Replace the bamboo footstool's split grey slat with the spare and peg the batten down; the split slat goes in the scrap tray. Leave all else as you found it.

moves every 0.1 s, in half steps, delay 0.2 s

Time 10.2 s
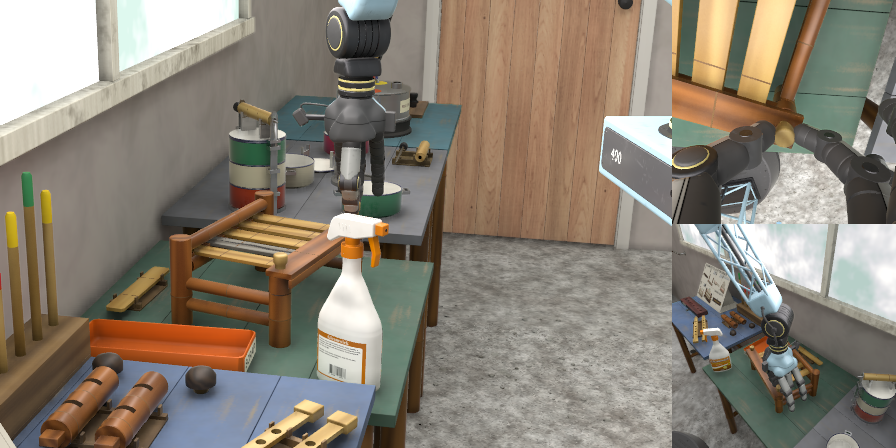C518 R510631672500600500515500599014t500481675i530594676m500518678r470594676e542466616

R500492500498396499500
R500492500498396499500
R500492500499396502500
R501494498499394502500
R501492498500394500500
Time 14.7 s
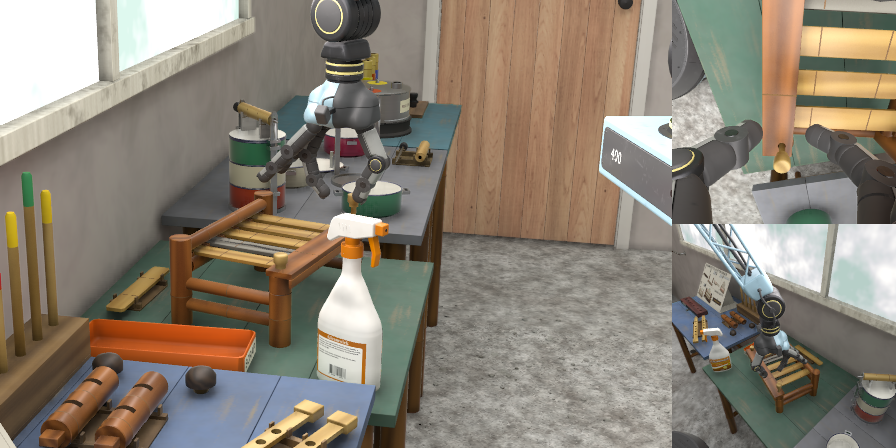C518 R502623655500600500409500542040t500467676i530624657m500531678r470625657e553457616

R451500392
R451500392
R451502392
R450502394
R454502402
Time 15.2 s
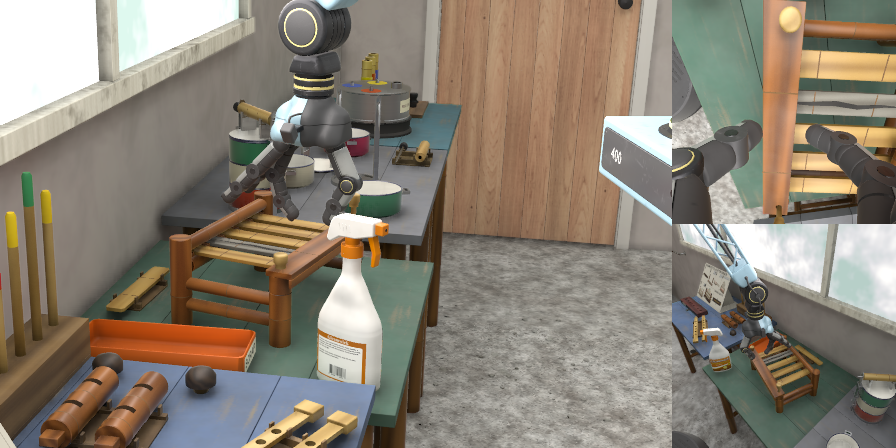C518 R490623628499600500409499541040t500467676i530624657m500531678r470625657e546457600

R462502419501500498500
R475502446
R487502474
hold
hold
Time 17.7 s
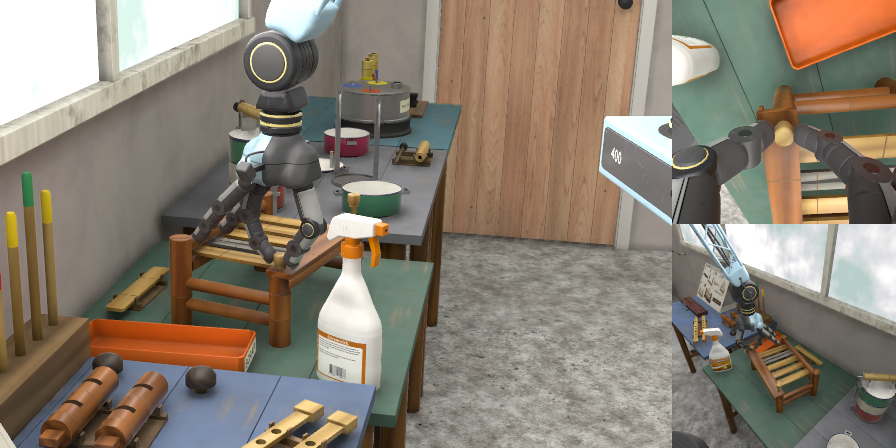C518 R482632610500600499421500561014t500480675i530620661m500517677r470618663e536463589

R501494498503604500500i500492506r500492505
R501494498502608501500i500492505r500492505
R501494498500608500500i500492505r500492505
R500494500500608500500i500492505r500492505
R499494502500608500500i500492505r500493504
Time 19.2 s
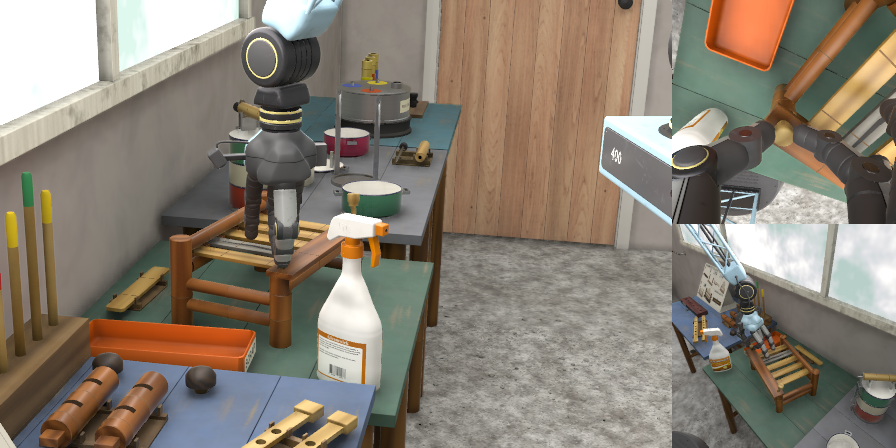C518 R482631610500600500463500593014t500480675i530595676m500517677r470598675e535463580

R500496500500392500500
R500494503497438500500
R502494501499518502500
R500496500500582500500
R500496497501608498500
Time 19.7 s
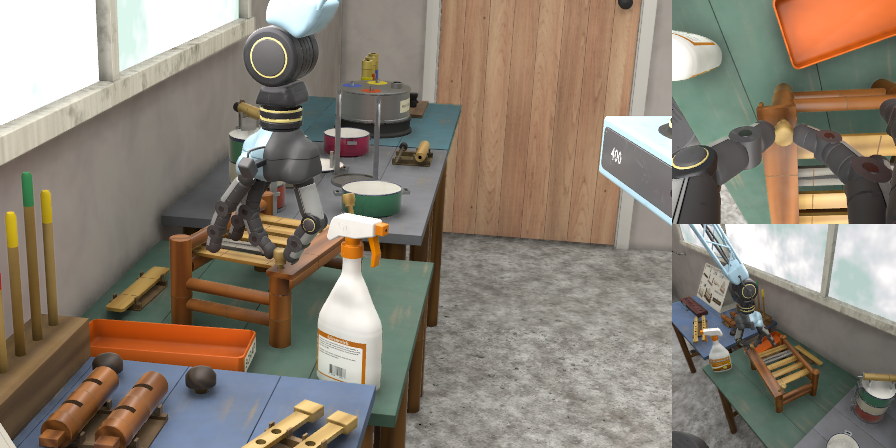C518 R482630610500600500418500557014t500480675i530595676m500517677r470598675e537462588

R500494500500610500500
R500494500500610500500
R500494500500608500500
R500494500501608498500
R501496498501608498500
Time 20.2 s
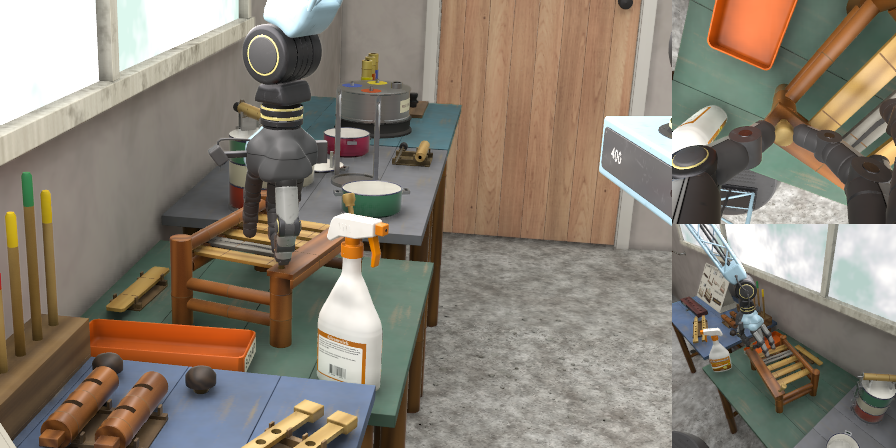C518 R482630610500600499497501600014t500480675i530595676m500517677r470598675e534464575

R501498498500610500500
R500498500500564500500
R500498500500482500500
R500496500500416500500
R500496500500392500500
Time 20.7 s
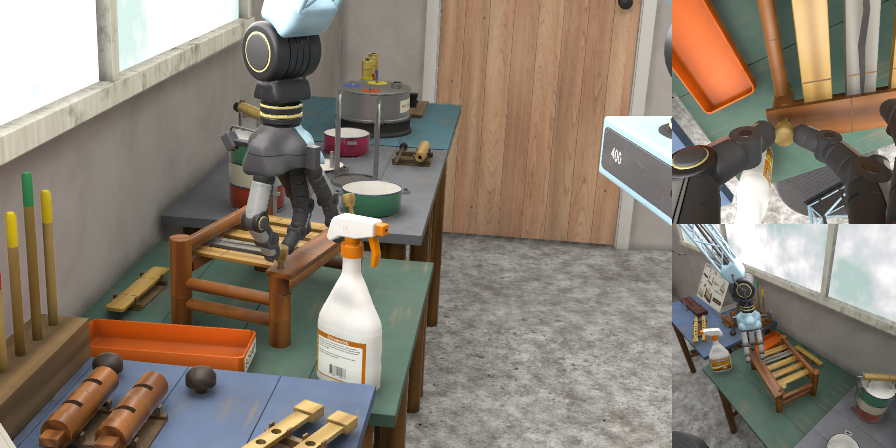C518 R482629610500600500553500585014t500480675i530595676m500517677r470598675e532466566

R501494498500390500500
R500494500500392500500
R502494501497392500500
R500494500497392500500
R500494500497392500500
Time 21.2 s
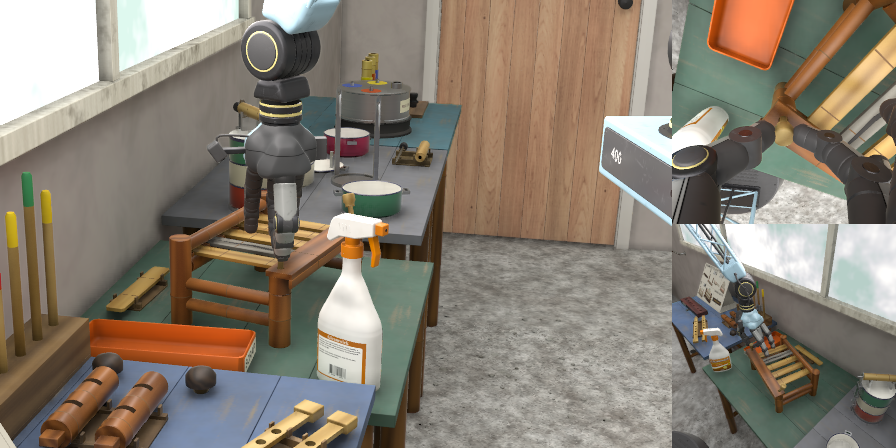C518 R482628610500600500463500593014t500480675i530595676m500517677r470598675e536462579

R501494498500392500500
R502494501500414500500
R502496501500454500500
hold
hold
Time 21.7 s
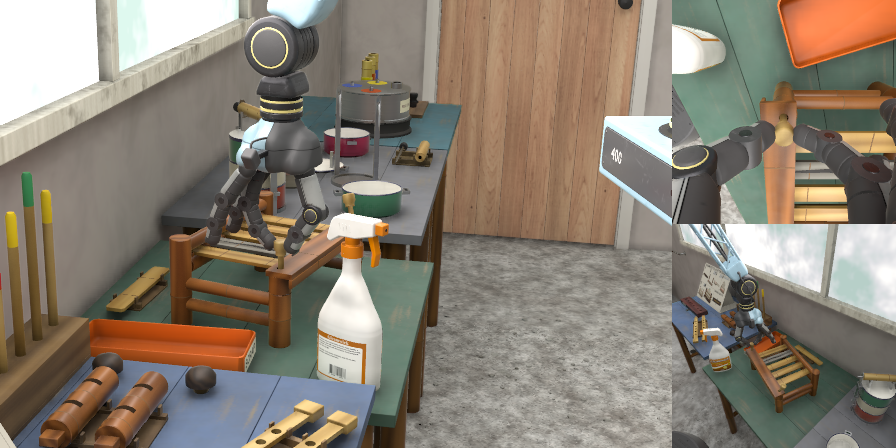C518 R482627610500600500409500541014t500481675i530595676m500517677r470598675e540460589

hold
Rt500515494m500476490r500499500
Rt500506500i500499501m500490497r500498500
Rt500479508i500497501m500509504r500497501
Rt500449508i500496502m500552507r500495502
Rt500437501m500562504r500495502
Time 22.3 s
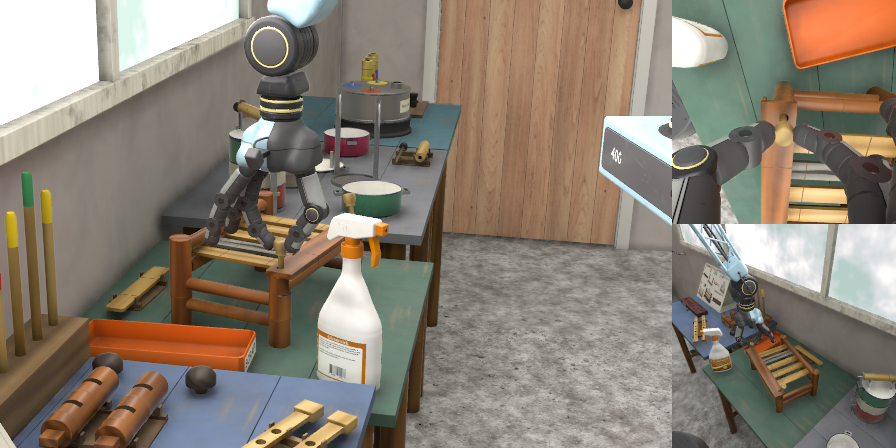C518 R482627610500600500409500541016t500479676i530595676m500518677r470596676e540460589

Rt500451496i500498501
Rt500467492m500525495
Rt500483494m500517495
Rt500490496
R500498500t500497497i500498500m500505497r500497500
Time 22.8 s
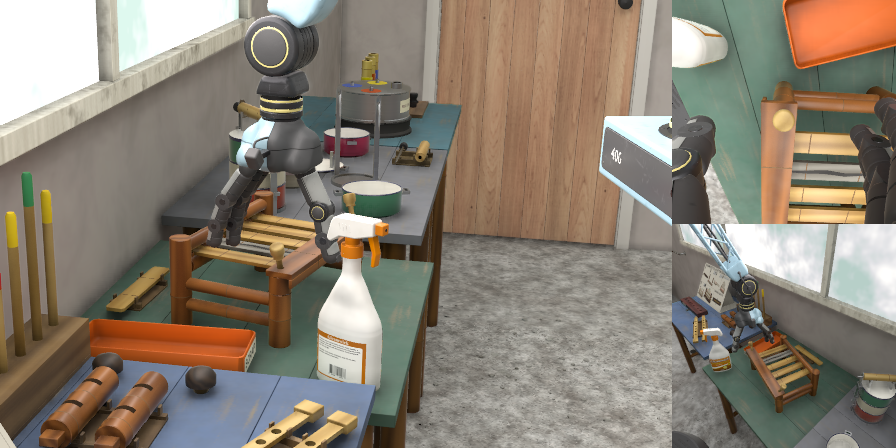C518 R482627610500600500409500541144t500414679i530591678m500581682r470591678e540460589

R502482504t500503498i500494500m500497498r500494500
R506470512t500507499i500492500m500492499r500492500
R520482538498498499500t500509500i500491500m500491500r500491500
R531506564497498498500t500510500i500490500m500490500r500490500
R539518584t500509500i500490500m500490500r500489500
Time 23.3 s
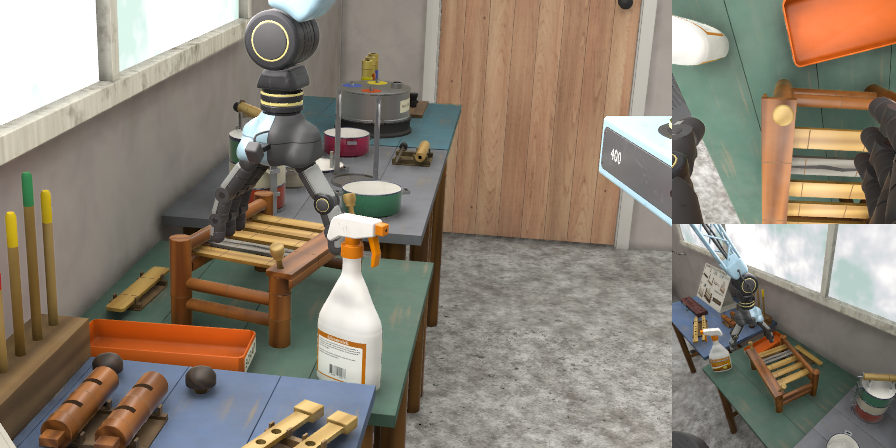C518 R483623611500600500409500541145t500414676i530583678m500583678r470583678e543457591

R542514586500500500500t500507500i500489500m500489500r500489500
R543512584502500501500t500506500i500489500m500489500r500489500
R541514580t500506500i500489500m500489500r500489500
R533514567502502501500t500507499i500489500m500489500r500489500
R523512551t500508499i500489500m500489500r500489500
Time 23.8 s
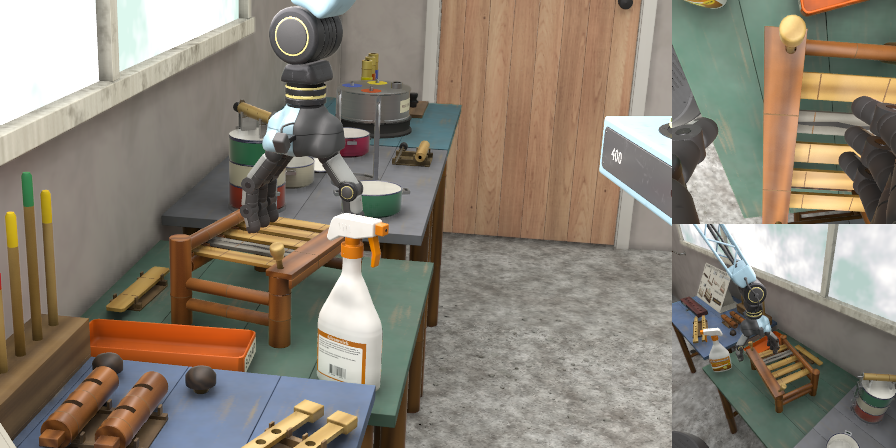C518 R492627632500600499408500540117t500426677i530566678m500566678r470566678e545459605

R512506528t500509500i500489500m500489500r500489500
Rt500509500i500489500m500489500r500489500
Rt500510500i500489500m500488500r500489500
Rt500510500i500488500m500488500r500488500
Rt500511500i500488500m500488500r500488500
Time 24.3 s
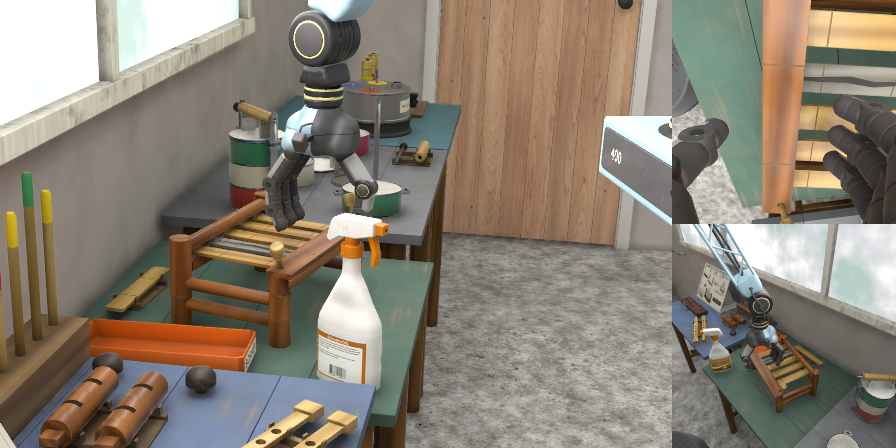C518 R496629641500600500409500541089t500437676i530550678m500549678r470549678e546460610

Rt500510500i500488500m500489500r500488500
Rt500510500i500488500m500489500r500488500
Rt500511500i500494500m500494500r500495500
Rt500511500i500494500m500494500r500495500
Rt500512500
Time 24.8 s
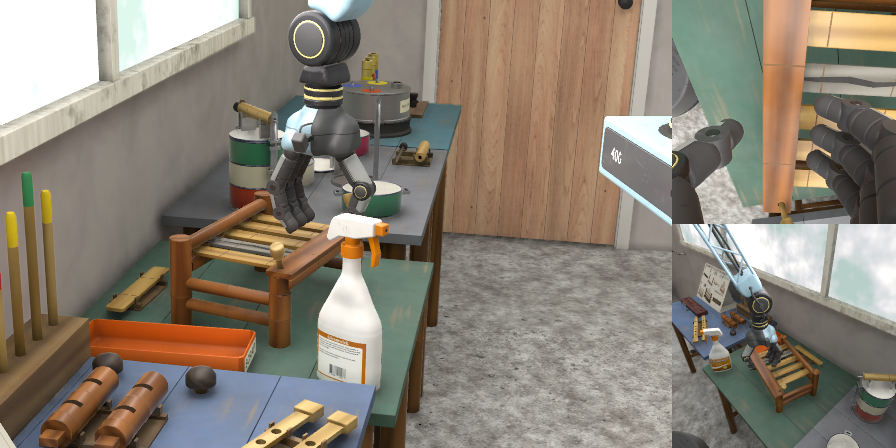C518 R496629641500600500409500541057t500452676i530532678m500532678r470532678e546460609

Rt500512500
Rt500503499i500498499m500498499r500498499
Rt500508498i500495499m500495499r500495499
Rt500503500i500500499m500501500r500499500
R500510500t500503500i500499500m500499500
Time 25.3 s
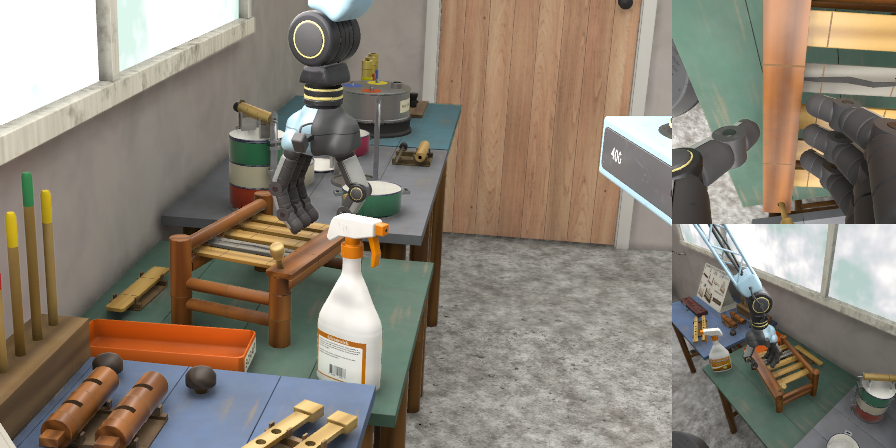C518 R496629641500600500409500541039t500465676i530527678m500527678r470528678e546460609

R500520500t500508498i500497499m500497499r500497499
R500526500t500502500i500502500m500501500r500502500
R500522500
R502514501t500498501i500503501m500503501
R500506500
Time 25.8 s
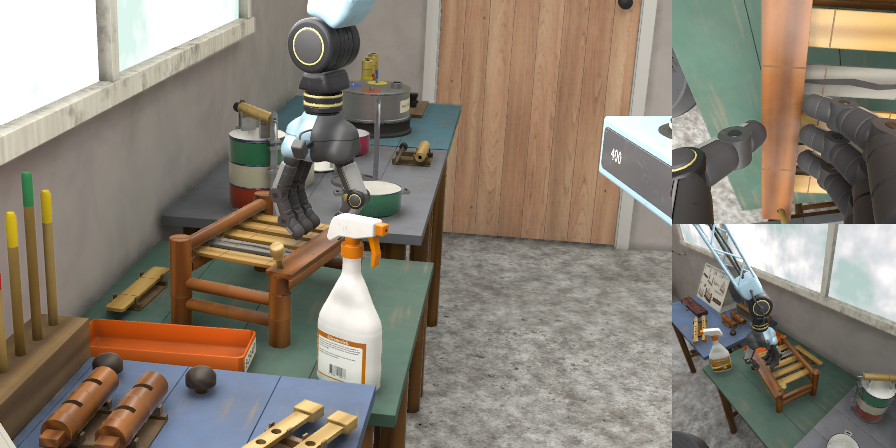C518 R496632641500600500409500541031t500472675i530526677m500526677r470526677e544463611

hold
Rm500499500
Rt500504500i500496500m500495500r500496500
Rt500507500i500492500m500492500r500493500
Rt500510500i500490500m500490500r500490500
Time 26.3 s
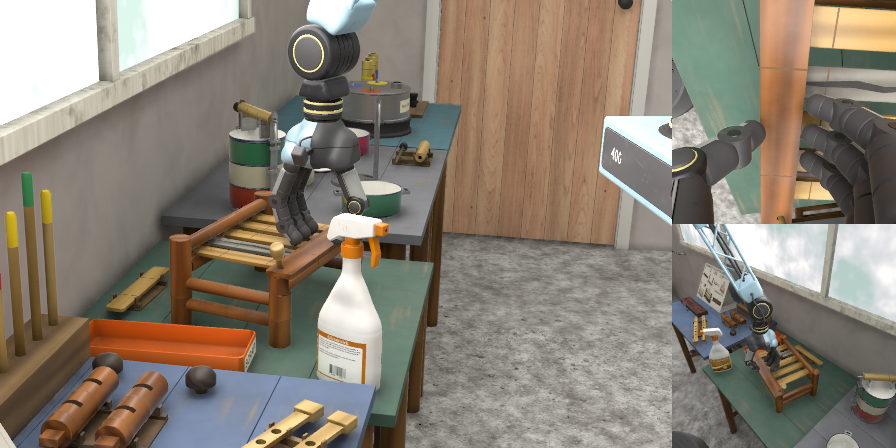C518 R496634641500600500409500541034t500470676i530528678m500527678r470528678e543463611

Rt500510500i500490500m500495500r500490500
Rt500504500i500495500m500495500r500496500
Rt500501500i500499500m500499500r500501500
Rt500508497i500495498m500495498r500496498
Rt500518492i500490496m500490496r500491497
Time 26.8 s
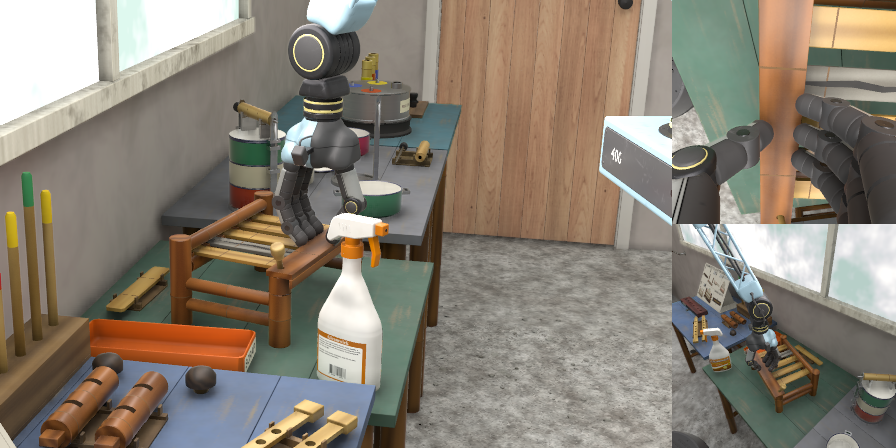C518 R496633641500600500409500541018t500478676i530519679m500519678r470519678e543463611

Rt500527487i500485494m500485494r500486495
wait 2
R502486501
R500472500
R500462500
R500464500
R500476500
hold
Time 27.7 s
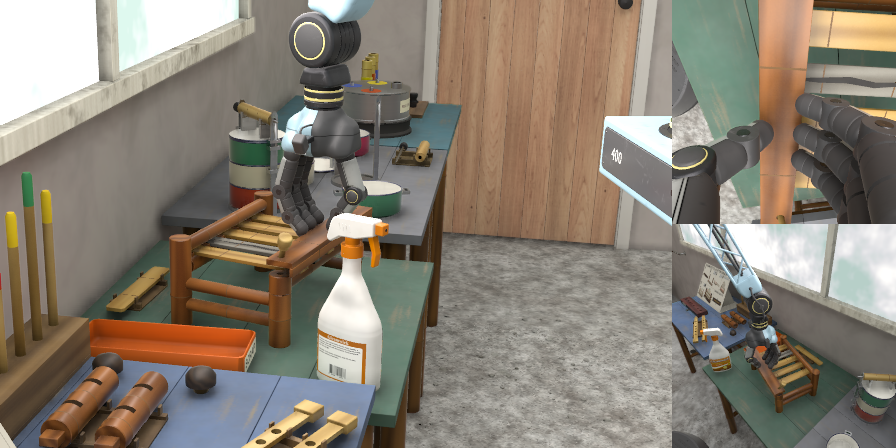C518 R496628641500600500409500541018t500478676i530519679m500519678r470519678e547459609

hold
hold
hold
hold
R481484506
R460468511
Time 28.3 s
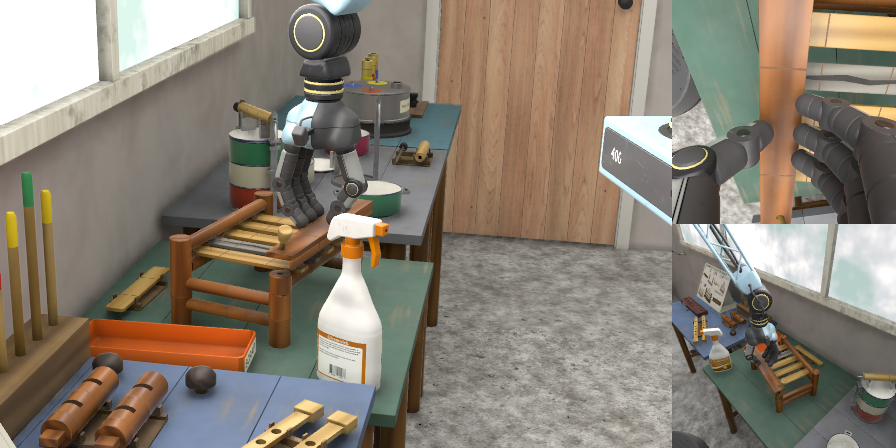C518 R496626641500600500409500541018t500478676i530519679m500519678r470519678e548458608

R430456519
R412458524
R398468531
R395482531501500498500
R393494530
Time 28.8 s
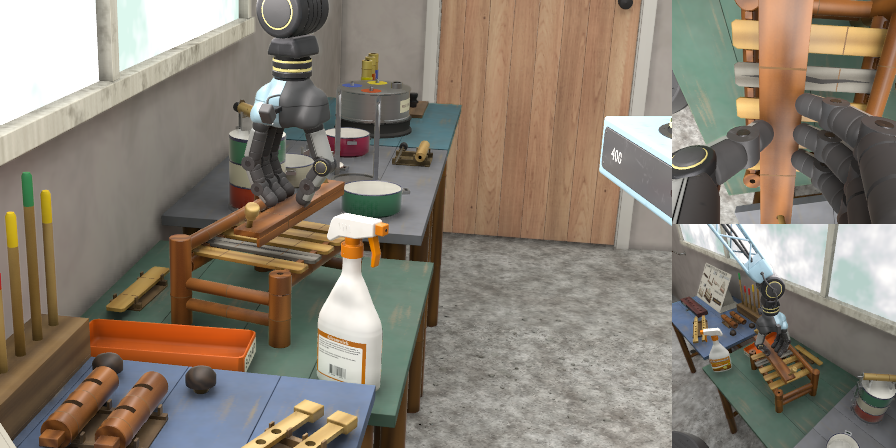C518 R479618645500600500409500541018t500478676i530519679m500519678r470519678e544461607

R397502528
R418510526
R443516518
R470514508
hold
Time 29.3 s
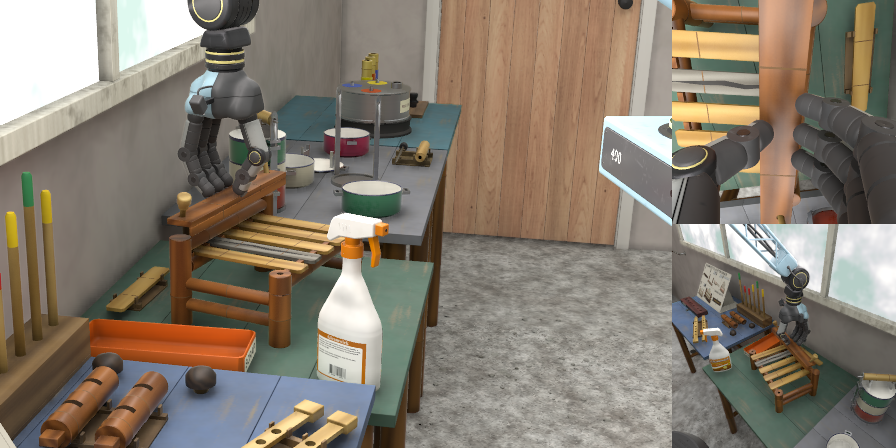C518 R457619652501600500409501541018t500478676i530519679m500519678r470519678e533473610

hold
hold
hold
R502510501
R503518502499500502500
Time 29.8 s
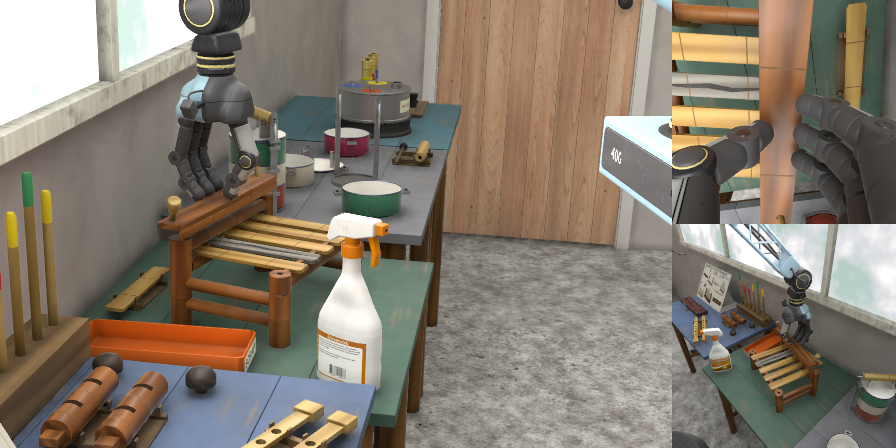C518 R456619652501600500409500541018t500478676i530519679m500519678r470519678e532474610

R504524501
R503522500
R501522498
R500522500
R500514500
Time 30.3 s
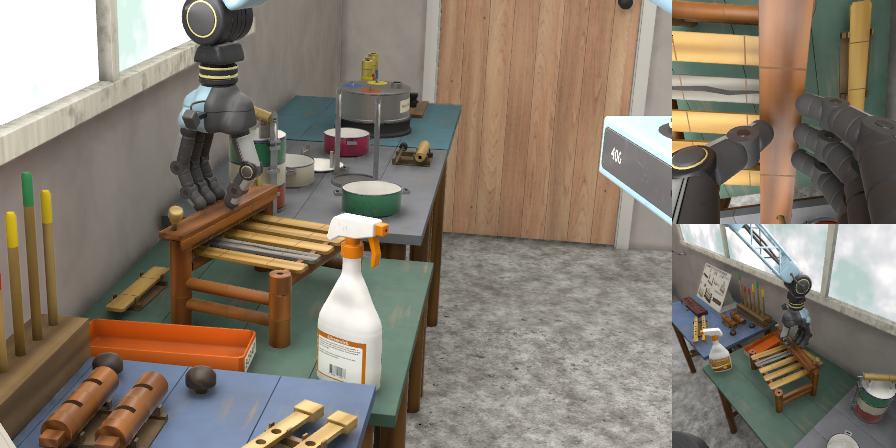C518 R456625652500600500409500541018t500478676i530519679m500519678r470519678e530477611

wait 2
R500502500t500524489i500487495m500487495r500488496
R500500500t500513494i500495497m500495497r500495498
Rt500500498i500503499m500503499r500503499
Rt500495500i500506500m500506500r500506500
Rt500494500i500506500m500506500r500506500
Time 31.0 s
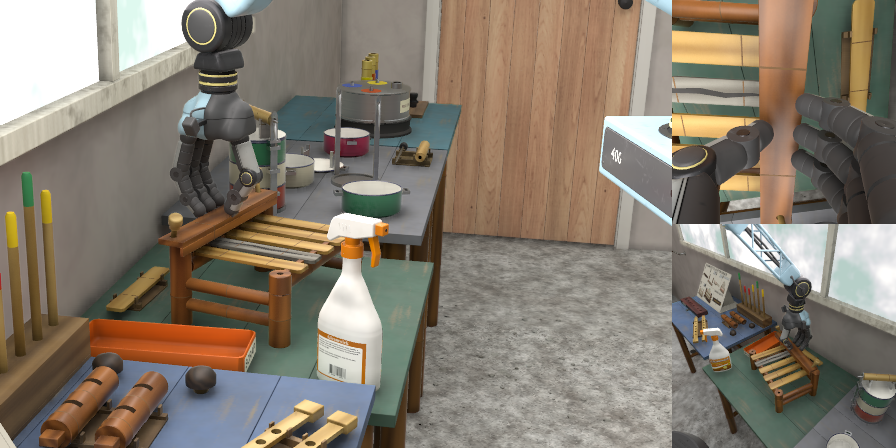C518 R456626652500600500409500541019t500478676i530520678m500520678r470520678e530478612

hold
Ri500502500m500502500r500501500
Rt500499500
hold
R501492498500502500500t500503500i500497500m500497500r500497500
R505476496i500499500m500499500r500499500
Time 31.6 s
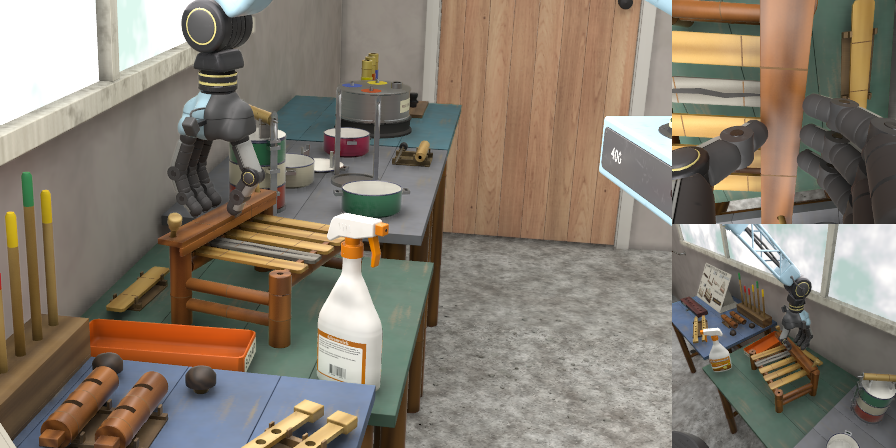C518 R456626652500600500409500541030t500473676i530525678m500525678r470525678e530478612

R510472493500510500500t500510497i500494499m500495499r500495499
R517482490500524500500t500502500i500498500m500498500r500498500
R523498485500536500500t500504499i500497500m500497500r500498500
R525506481500540500500t500510496i500494498m500494498r500494498
R529506479502542501500t500499500i500499500m500499500r500500501
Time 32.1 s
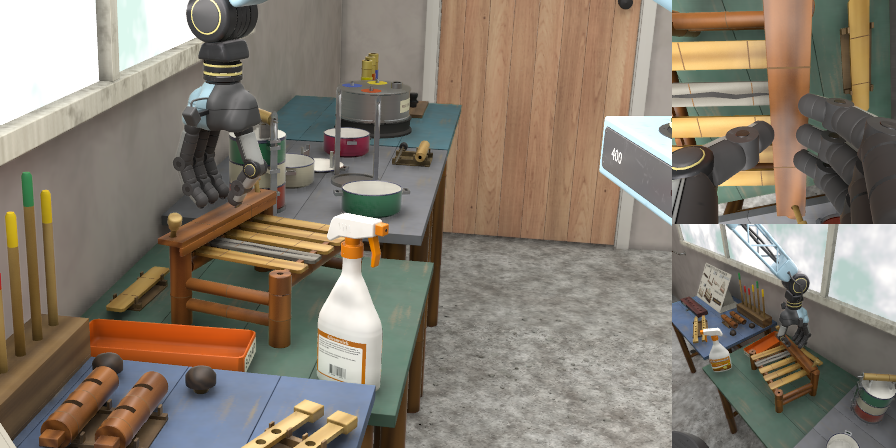C518 R459622650500600500416500554020t500478675i530521678m500522678r470521677e532474608

R530508482500542500500t500496502i500502501m500501501r500501501
R528504481500540500500i500503501
R523502485500540500500
R519500484500540500500
R519498487500540500500
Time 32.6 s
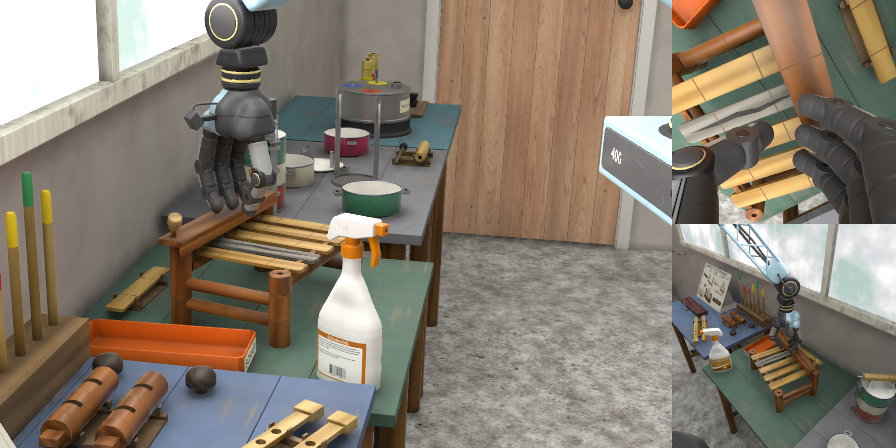C518 R466624646499600500440499580020t500477676i530521678m500521678r470521678e532470602

R518498488500540500500
R517498490501542498500
R515500489501542498500
R512500489500540500500
R511502491500540500500
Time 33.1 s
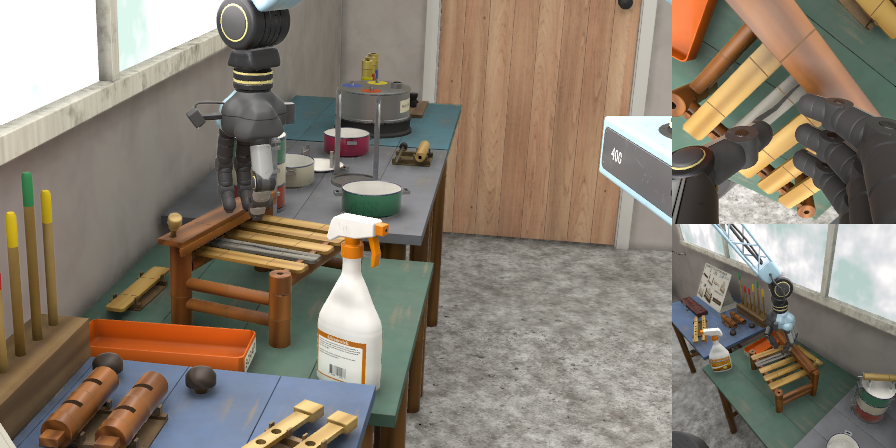C518 R470624643499600501472499596021t500477676i530521678m500521678r470521678e532469595

R510506493500540500500
R510510490501540498500
R510514490500540500500
R508518489500540500500
R507524490498540499500
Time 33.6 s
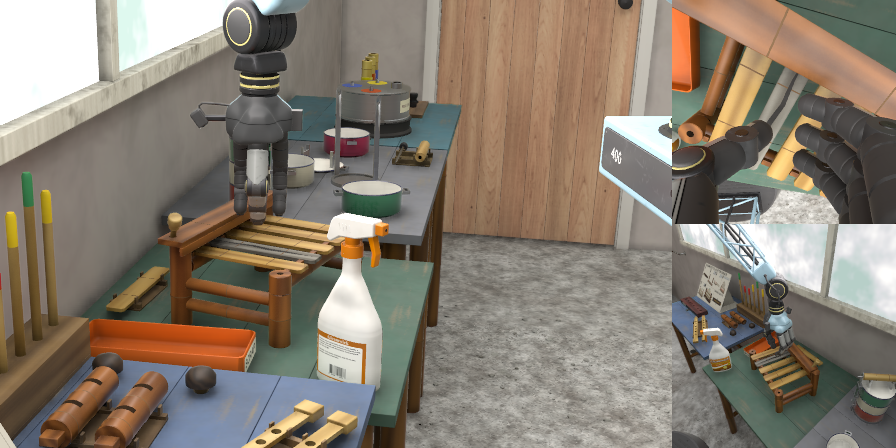C518 R473625640499600501507499600021t500477676i530521678m500521678r470521678e530469589

R504528491498540499500
R501530491500540500500
R502524494500532500500
R501514496
R500504500500504500500
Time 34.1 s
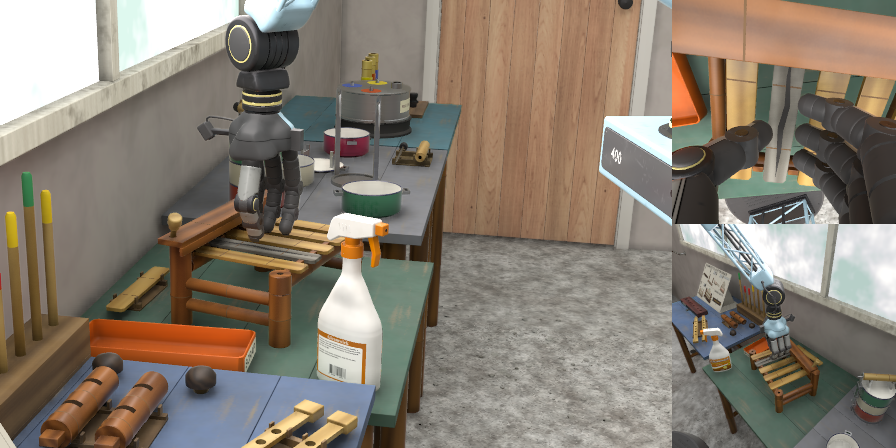C518 R474632638500600500539500592021t500477676i530521678m500521678r470521678e526474586

hold
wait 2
R500504500
R499508502
R499512502
R499512502
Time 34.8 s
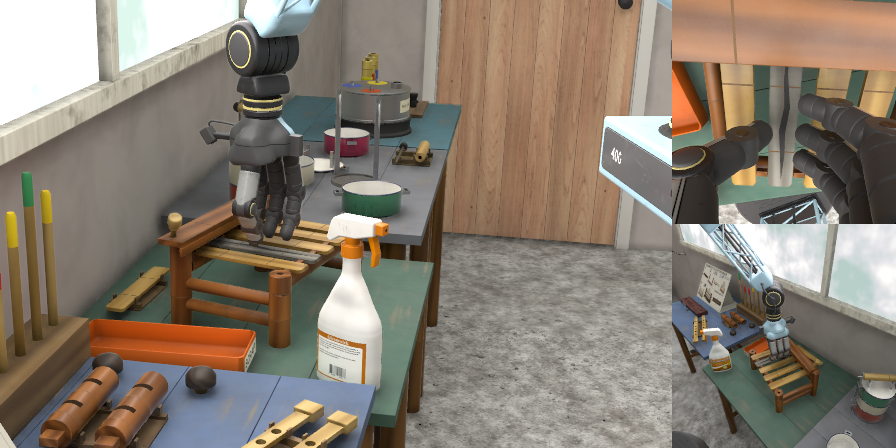C518 R474633638500600500541500591021t500477676i530521678m500521678r470521678e525475586

R500512500
R500510500
R500510500
R500508500
R500510500
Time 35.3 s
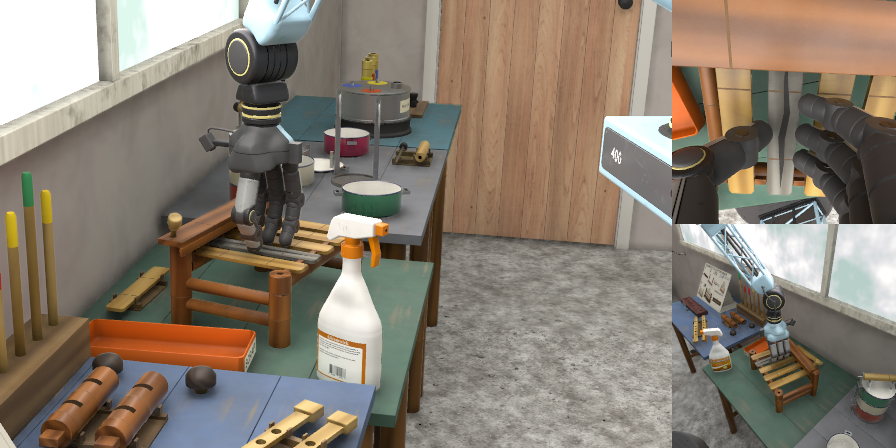C518 R473636638500600500541500591021t500477676i530521678m500521678r470521678e524477587

R500500500
hold
hold
hold
hold
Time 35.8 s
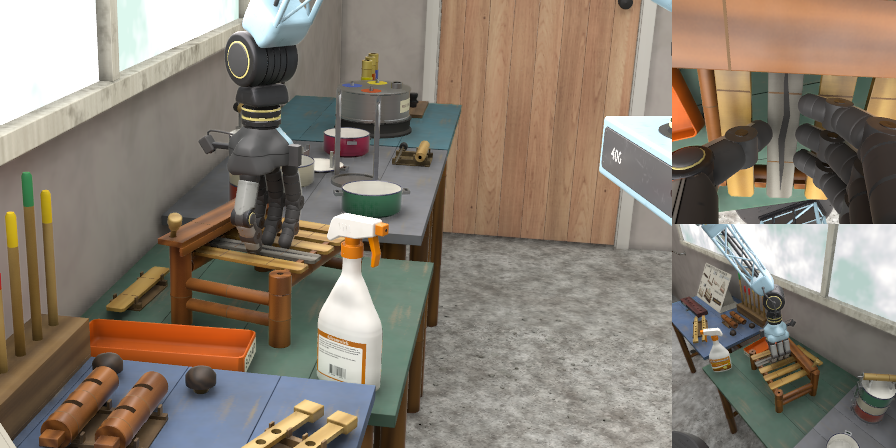C518 R473636638500600500541500591022t500476676i530521678m500521678r470521678e524477587

Rt500499500
hold
R502498501
R503498502m500499499r500499500
R502498504i500496500m500495500r500495500
Rm500495500
Ri500496500r500495500
Ri500496500r500495500
Ri500496500m500500499r500495500
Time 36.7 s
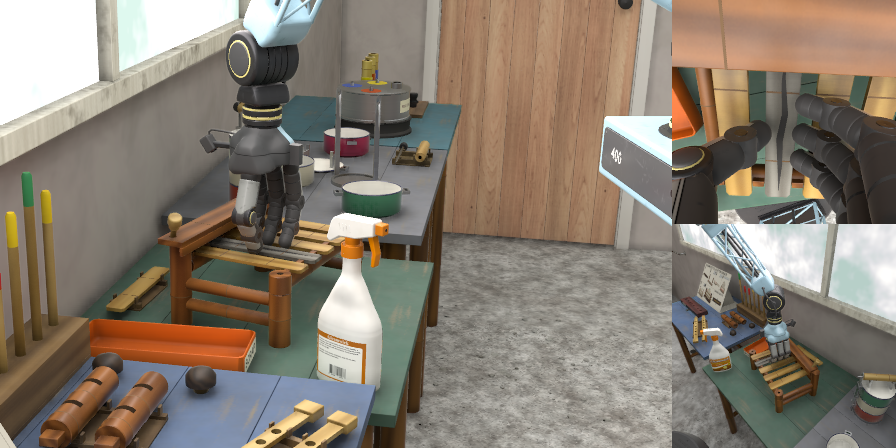C518 R474636639500600500541500591018t500476676i530518678m500517678r470517678e524477587

Ri500496500m500501500r500494500
Ri500495500r500494499
Ri500495500r500493499
Ri500495500r500493499
Ri500495500
Rt500506498i500497498m500497499r500496498
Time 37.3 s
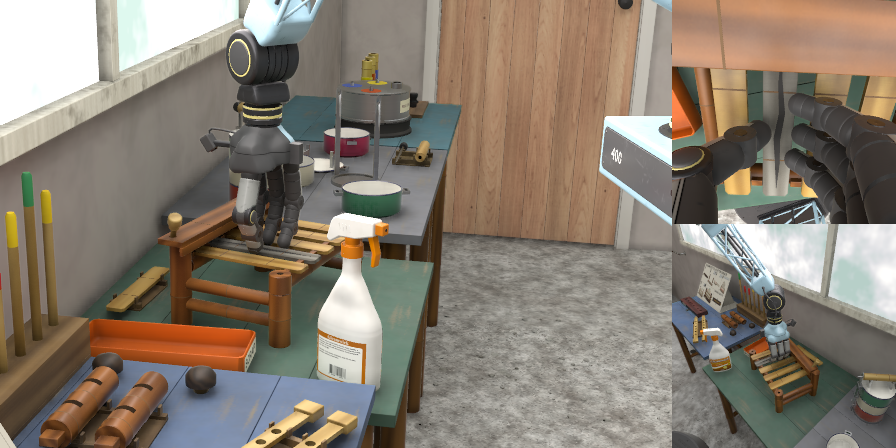C518 R474636639500600500541500591019t500476676i530511678m500517678r470511679e524476587

Rt500513496i500494497m500493498r500494497
Rt500520492i500491495m500489496r500490495
hold
hold
hold
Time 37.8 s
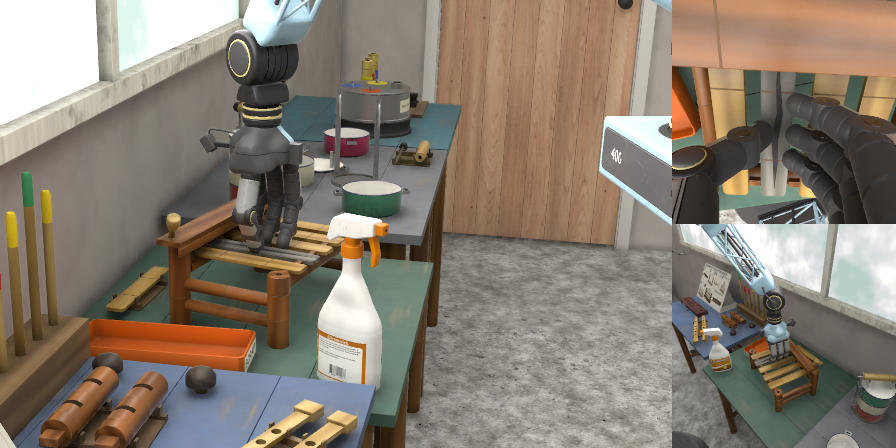C518 R474636639500600500541500591006t500479675i530511678m500508675r470510678e524477587

R509500494
R520498489
R533494484
R539490483
R543476481
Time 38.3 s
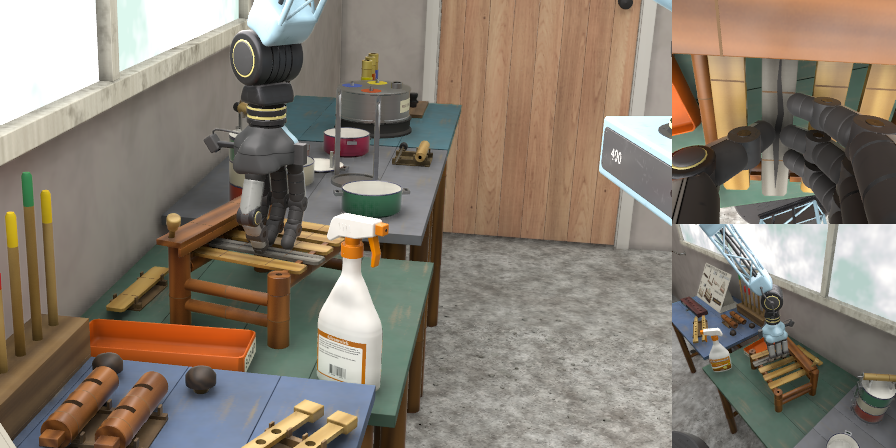C518 R477635637500600500541500591004t500480675i530511678m500506674r470511679e525474587

R542462478502500501500
R549456466506498509500
R556458452507494517500
R557470447509492526500
R547480450509492529500
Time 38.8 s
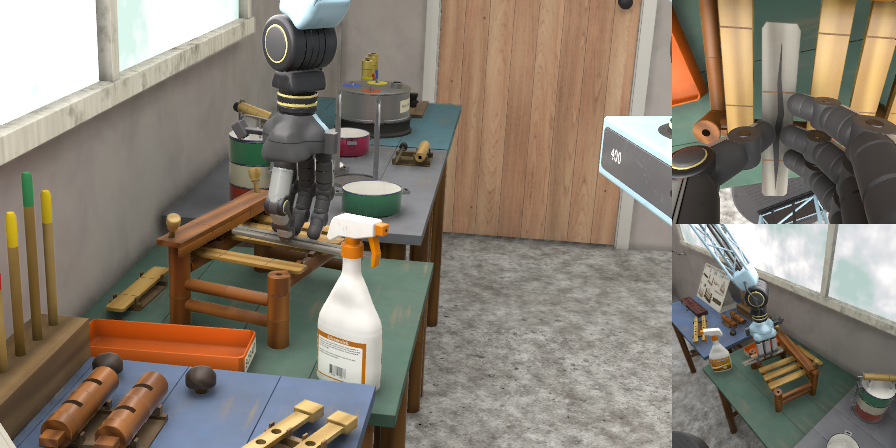C518 R489627630494600503539500592004t500480675i530511678m500506674r470511679e537461584

R525488451512492525500
R501486450509492521500
R470486445507492515500
R448486446504494508500
R428488442503494502500
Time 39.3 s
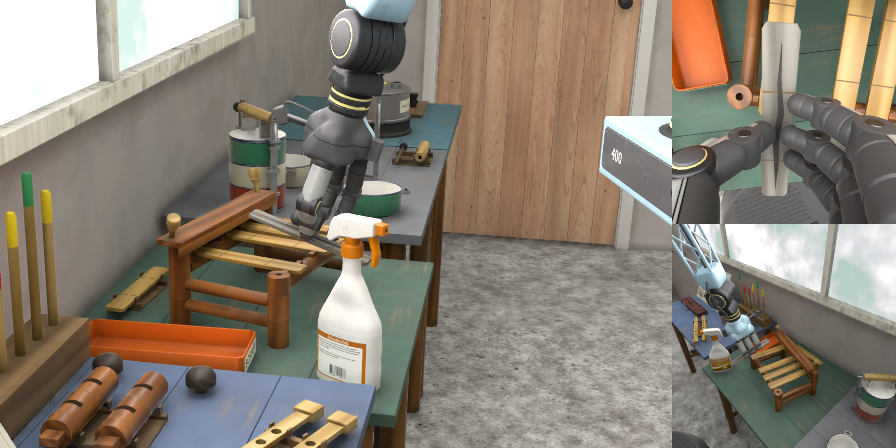C518 R492623618473596510533499594004t500480675i530511678m500506674r470511679e552450593

R422488445503494502500e468512416
R417488451505496503500e470516425
R409490453505496503500
R401494450507494505500
R398504450507492505500
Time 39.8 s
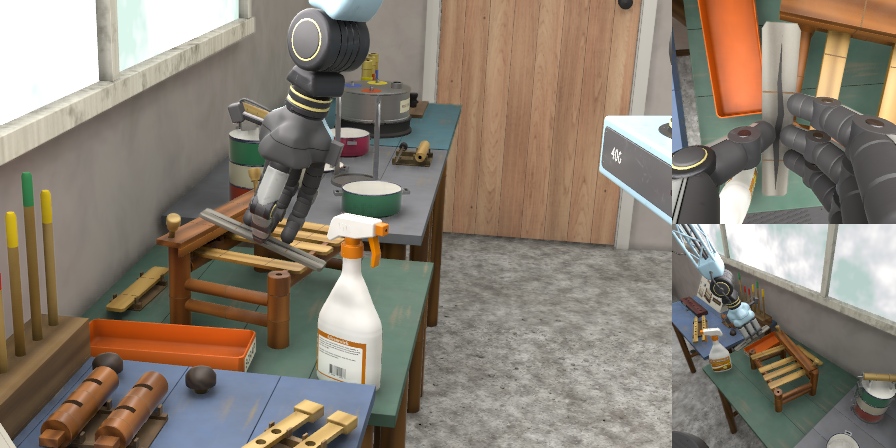C518 R473620604470595512529497596004t500480675i530511678m500506674r470511679e545454573

R400516454507492505500
R411532464504492501500
R424548473501492496500
R443558484494492484500
R456564496490492473500
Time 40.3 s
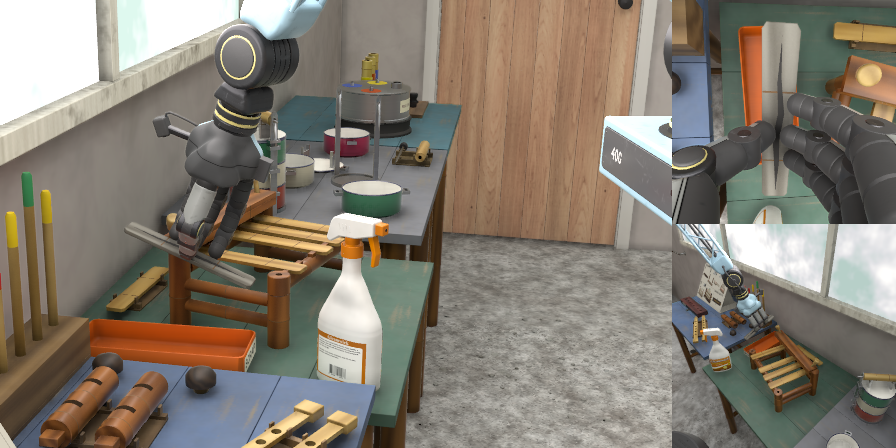C518 R450626593469594514523493597004t500480675i530511678m500506674r470511679e532466558

R468572504487492466500
R475580507484492467500
R486576510486492471500
R493562510489494478500
R498534506
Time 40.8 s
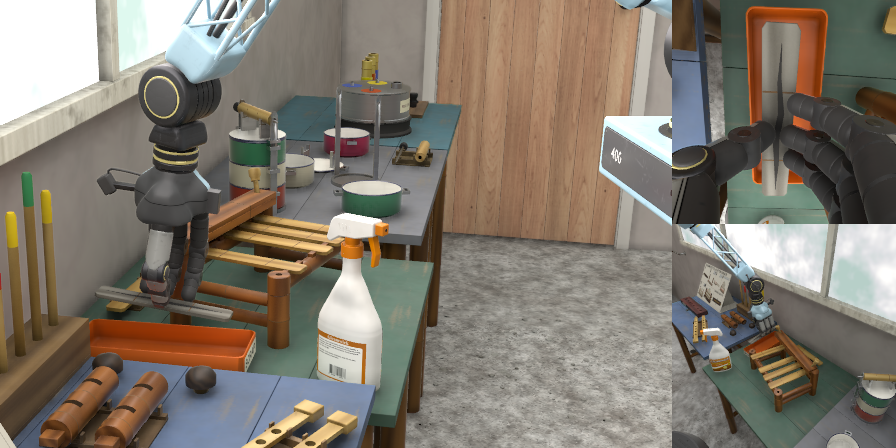C518 R442644593495600503515498599004t500480675i530511678m500506674r470511679e516488561

hold
hold
R500498500
hold
R500512500
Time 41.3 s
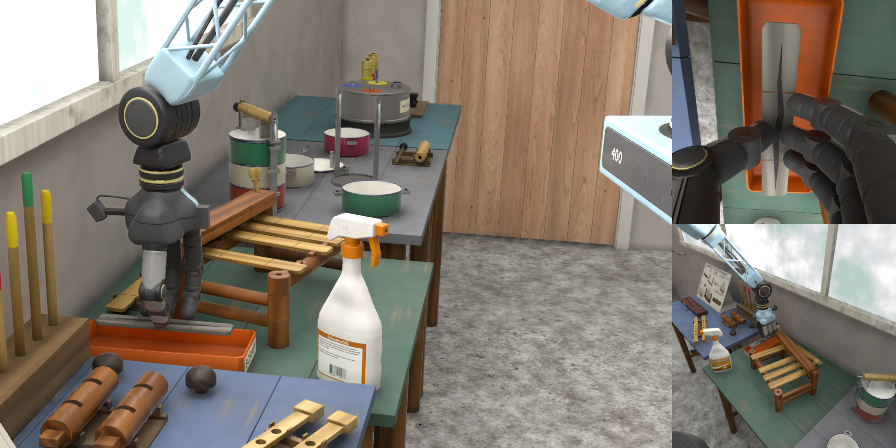C518 R442648594500600500513500599004t500480675i530511678m500506674r470511679e513493563

R500528500
R499546502
R497552500
R500546500
R501534498500500500500
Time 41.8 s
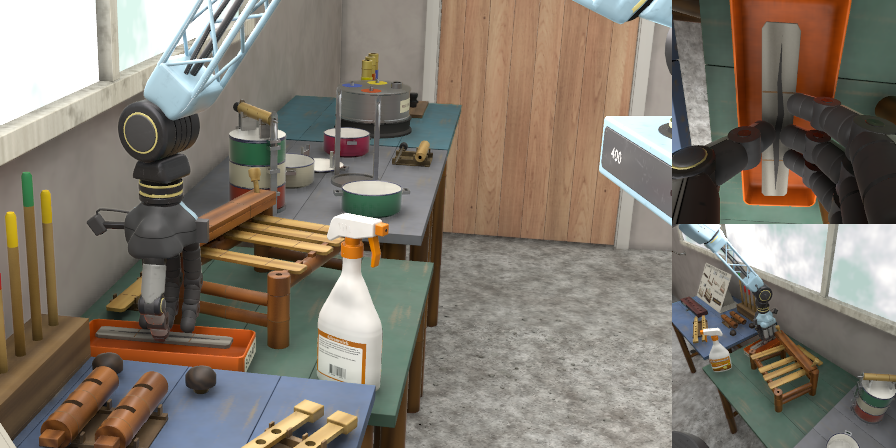C518 R442656594500600500513500599004t500480675i530511678m500506674r470511679e510498564

R500520500
R500508500
hold
hold
hold
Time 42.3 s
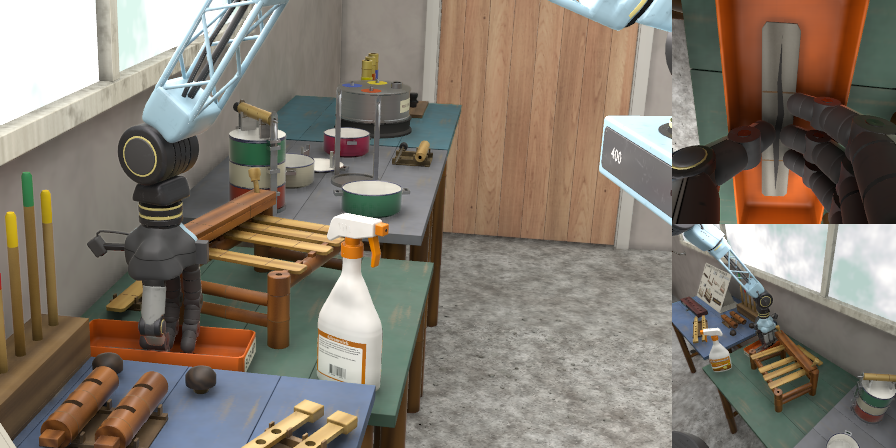C518 R442661594500600500513500599004t500480675i530511678m500506674r470511679e508502565

Rm500501500
Rt500512495i500495497m500504501r500494496
Rt500504499i500503499m500510503r500503499
Rt500499501i500508500m500512504r500508500
Rt500497501i500508500r500508500
Ri500507501m500506502
Ri500503500m500505501r500503500
